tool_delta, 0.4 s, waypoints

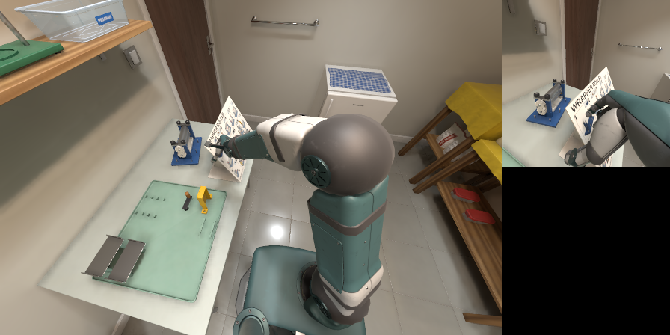R -156 545 491, -57 82 5, 8 0 100, 47, tips 15 4 124, 15 89 125, 7 44 74. Base. Camera 803, 0 80 60, 100 0 0

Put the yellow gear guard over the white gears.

R500500500500500500500t500500500i500500500m500500500 B416500501
